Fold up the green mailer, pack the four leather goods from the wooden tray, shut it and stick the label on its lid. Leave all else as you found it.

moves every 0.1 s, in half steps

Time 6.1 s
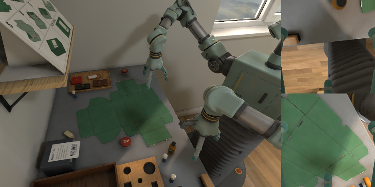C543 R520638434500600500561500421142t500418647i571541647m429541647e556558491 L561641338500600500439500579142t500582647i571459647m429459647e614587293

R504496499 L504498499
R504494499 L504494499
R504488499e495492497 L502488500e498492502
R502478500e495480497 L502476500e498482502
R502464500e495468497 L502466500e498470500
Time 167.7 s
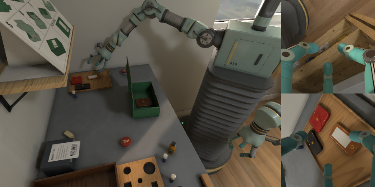C543 R423651484433570474565571526083t500451647i543525647m457525647e516563508 L616666342493600497511498401039t500528647i524486646m476486647e686631338

R475548492500498500500t500505500i496497500m504497500
R475548492500496502500i496497500m504497500
R478546493t500502500i497498500m503498500
R482542493t500506499i491495499m509495499
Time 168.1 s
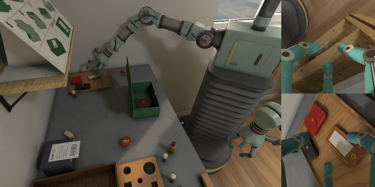C543 R418660483434570473564572527072t500456647i538522647m462522647e512572504 L616666342493600497511498401039t500528647i524486646m476486647e686631338

R486534497500498500500t500502500i497498500m503499500
R494526498t500500501i501501500m499500500
R500520502t500498500
Rt500499500m498501500
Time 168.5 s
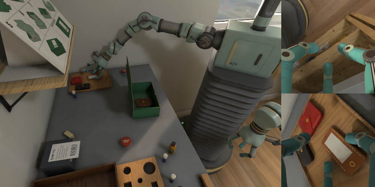C543 R416666482434570472564571527069t500457647i537521646m463521646e510579502 L616666342493600497511498401039t500528647i524486646m476486647e686631338

hold
hold
hold
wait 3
R508496501
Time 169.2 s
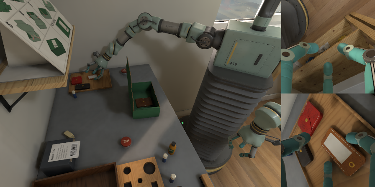C543 R416666482434570472564571527070t500457647i537522646m463521646e510580502 L616666342493600497511498401039t500528647i524486646m476486647e686631338

hold
hold
hold
hold
R508498503t500508500i493496500m507496500
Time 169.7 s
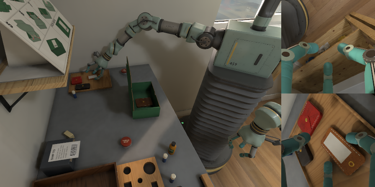C543 R416666482434570472564571527069t500457647i537522646m463521646e510579502 L616666342493600497511498401039t500528647i524486646m476486647e686631338

R508500503t500512500i490494500m510494500
R510502503t500512500i490494500m510494500
R510504503t500501500i499499500m501499500
Rt500505499i494497499m506497499
